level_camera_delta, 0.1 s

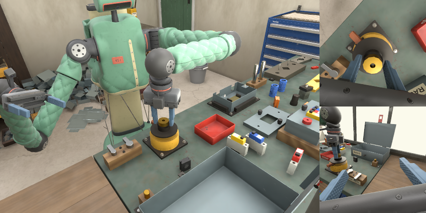R -368 333 542, 88 7 -46, -42 -31 -85, 110. L -13 438 592, 0 100 0, 95 0 -31, 47. Base. Camera 539, -3 54 84, 100 6 0

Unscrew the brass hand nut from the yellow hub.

R500500500500500500500 L500500500500501500500 B500500500
